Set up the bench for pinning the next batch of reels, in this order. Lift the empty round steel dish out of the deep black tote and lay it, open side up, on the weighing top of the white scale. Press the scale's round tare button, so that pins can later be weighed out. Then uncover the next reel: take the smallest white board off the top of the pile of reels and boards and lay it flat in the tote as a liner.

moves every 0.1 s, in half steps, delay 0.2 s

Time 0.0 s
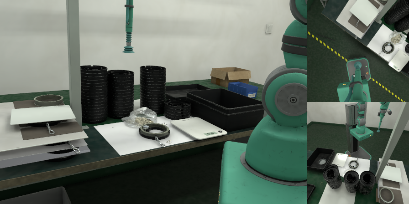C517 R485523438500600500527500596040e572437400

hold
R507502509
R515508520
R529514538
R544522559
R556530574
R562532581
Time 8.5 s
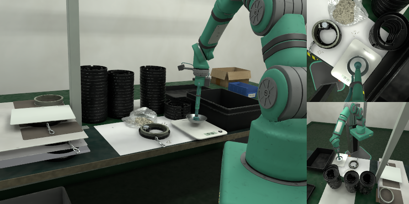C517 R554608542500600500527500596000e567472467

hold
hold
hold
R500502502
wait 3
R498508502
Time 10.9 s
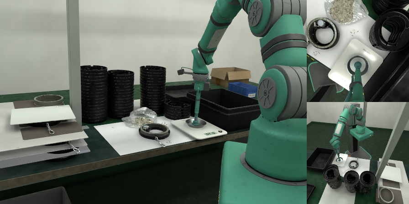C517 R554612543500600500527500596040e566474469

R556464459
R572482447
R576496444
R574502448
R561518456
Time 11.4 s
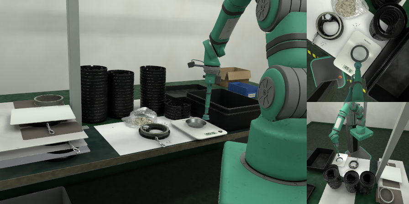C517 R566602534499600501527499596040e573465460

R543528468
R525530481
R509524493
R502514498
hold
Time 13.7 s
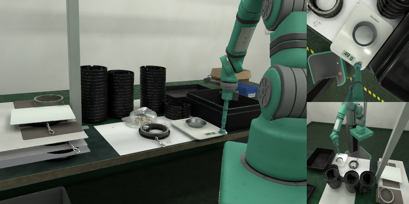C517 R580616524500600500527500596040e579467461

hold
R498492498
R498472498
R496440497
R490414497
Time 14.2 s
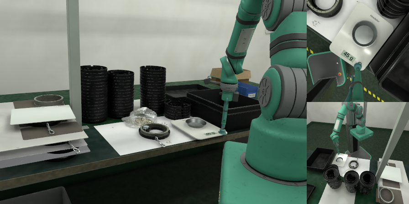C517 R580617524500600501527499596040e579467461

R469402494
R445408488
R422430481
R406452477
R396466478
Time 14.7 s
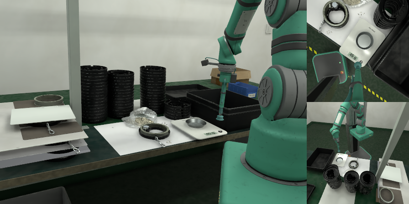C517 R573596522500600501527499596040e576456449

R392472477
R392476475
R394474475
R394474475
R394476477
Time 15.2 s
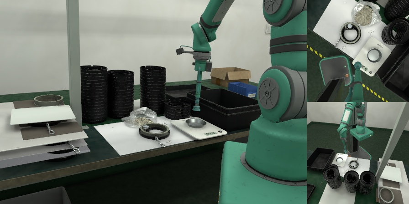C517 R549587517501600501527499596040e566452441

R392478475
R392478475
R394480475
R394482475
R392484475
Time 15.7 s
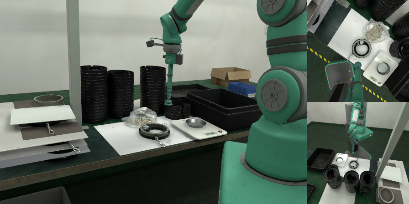C517 R516580510501600501527499596040e555452438

R392488475
R392490475
R392490477
R392492477
R392496475
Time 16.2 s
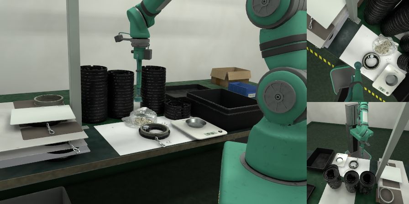C517 R487576503501600500527500596040e542456438

R392496475
R392498475
R392498475
R392498475
R392498475
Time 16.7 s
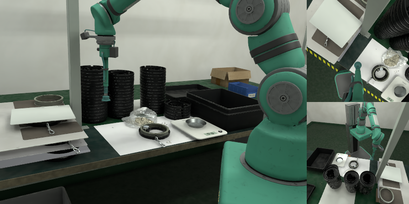C517 R460575498501600500527500596040e526465439

R394500475
R408504479
R421508485
R429512488
R439520490
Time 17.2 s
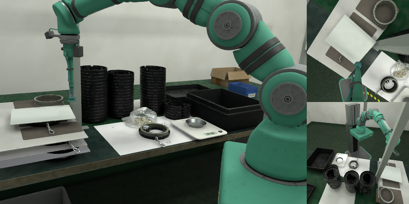C517 R428576491501600500527500596040e508482440

R447528493
R458528496
R476528501
R490518501
R498506500
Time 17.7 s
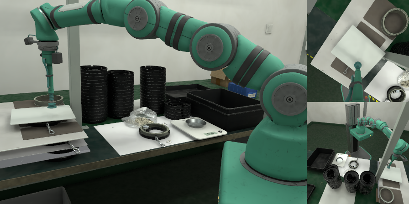C517 R412582488501600500527500596040e496503442

R500500500
hold
hold
hold
hold
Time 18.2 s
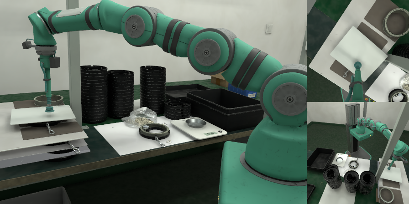C517 R410585488500600500527500596040e495506442

R504496499
hold
R504496501
hold
hold
R502506498500500500460
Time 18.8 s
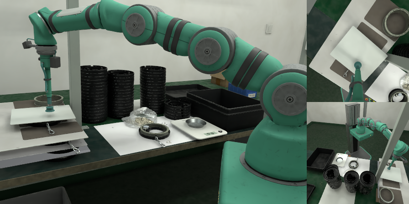C517 R411585488500600500527500596040e495505442

R502516498
R502522500
R500520500
R502514500
R502508498
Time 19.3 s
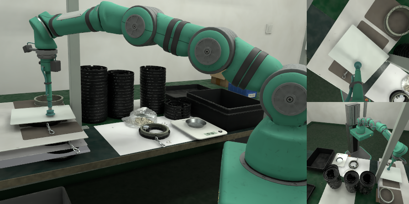C517 R411589488500600500527500596000e495506442

hold
R498502500
hold
hold
R499490496
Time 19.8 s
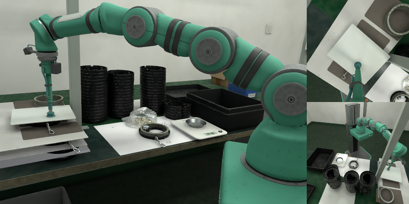C517 R411590488500600500527500596000e495506442

R499472490
R507444481
R518432472
R532444470
R544468474
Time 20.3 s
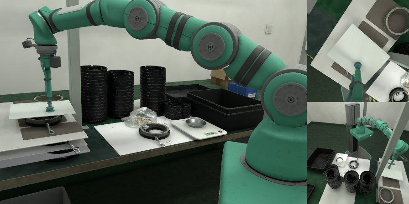C517 R412582485499600500527500596000e496501441

R548480476
R553484479
R567492483498502498500
R577498484498504498500
R585500496500508498500
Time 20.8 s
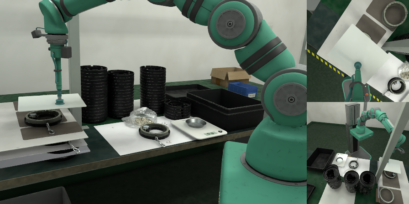C517 R425575478499600500527500596000e507480434

R596500507500514498500
R602500522498518498500
R600500534498520498500
R597500544500524498500
R592500551500526498500
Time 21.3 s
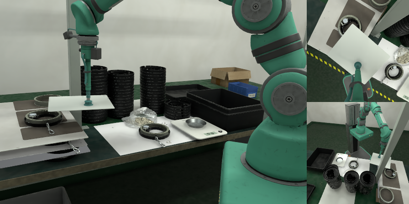C517 R451575480499600500538500593000e524463431

R589500557500528498500
R589502561500528498500
R586502562500530498500
R586500562500532498500
R586500562500532498500
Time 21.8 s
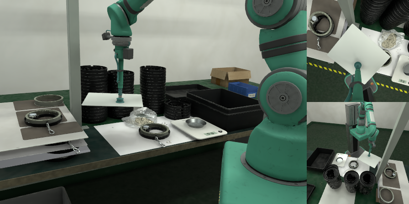C517 R474575492499600500558501582000e538457434

R584500562500532498500
R584500562500532498500
R586502562500534498500
R586502562502534498500
R586502562502534498500
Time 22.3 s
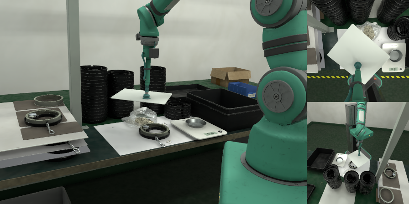C517 R497575509499600499580501560000e548456440

R586500562500534498500
R586500562500532498500
R586500562500532498500
R586500562502532498500
R586500564502530498500
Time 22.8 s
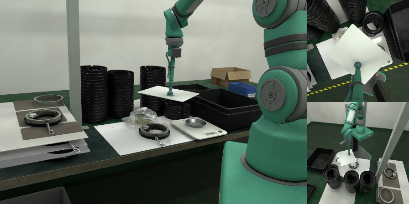C517 R522575526500600499595501532000e556457447

R586502562500528498500
R586502562500528500500
R586500562502526500500
R586500562502524498500
R584500562500522498500
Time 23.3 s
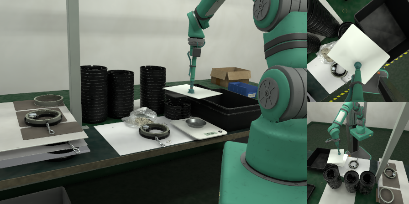C517 R548576544499600499600501501000e565462457

R584502564500520498500
R586502564502518498500
R586506562502512498500
R585508560
R575516555
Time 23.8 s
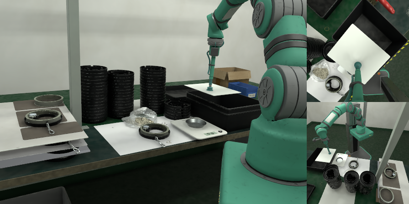C517 R572576561500600500598500482000e575470469

R562522545
R540526530
R520524517
R505516507
hold
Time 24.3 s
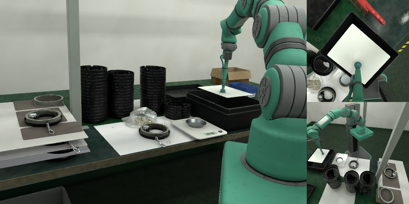C517 R589581573500600500598500482000e583483479

hold
hold
R500500502
R500504502
R500518500
R498536500
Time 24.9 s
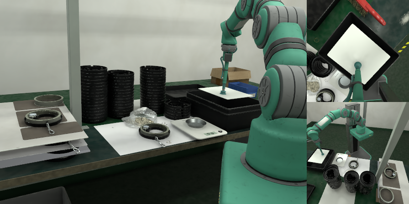C517 R589583573500600500598500482000e583484480

R498560500
R500578502
R500590502
R500588502
R498578500
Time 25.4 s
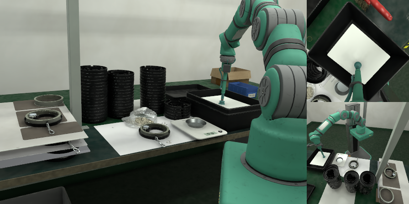C517 R589595573500600500598500482000e583489482

R500562500
R500542502
R500530502
R498518500
R498508500
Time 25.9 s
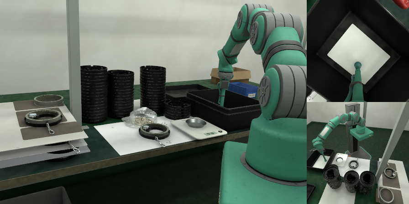C517 R589614573500600500598500482000e584498486

R500502502
hold
hold
R500500500500500500530
hold
R500496500
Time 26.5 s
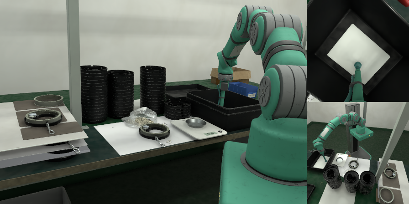C517 R589617573500600500598500482000e584499486

R500490500
R500476500
R500462500
R498440498
R498422498
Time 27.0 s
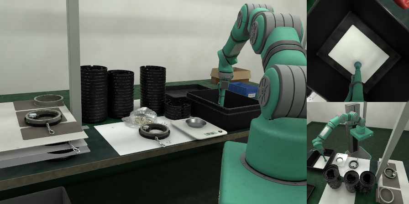C517 R589615573500600500598500482040e584497486

R498404500
R500402498
R500398498
R500404498
R500414500
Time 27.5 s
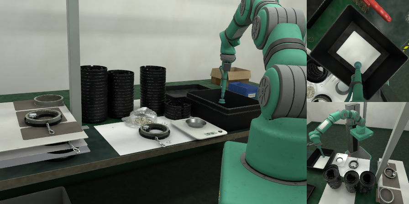C517 R589591573500600501598500482040e583487481

R498430498
R498450498
R498468498
R500484498
hold
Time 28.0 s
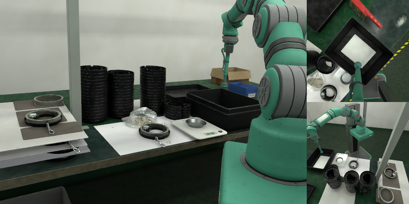C517 R589573573500600501598500482040e583481478

hold
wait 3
R496498497
hold
hold
hold
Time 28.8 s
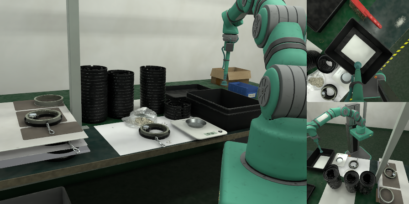C517 R589571573500600500598500482040e583480478

hold
hold
hold
hold
hold
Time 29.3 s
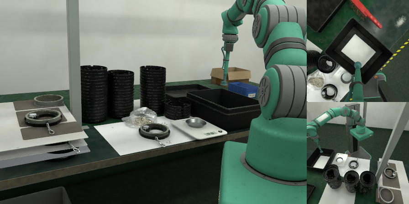C517 R589571573500600500598500482040e583480478

hold
R498498498
hold
hold
hold
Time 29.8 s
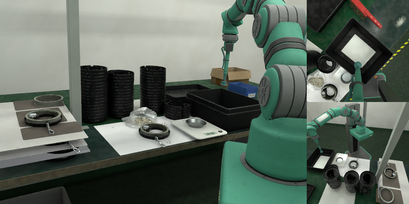C517 R589571573500600500598500482040e583480478

done
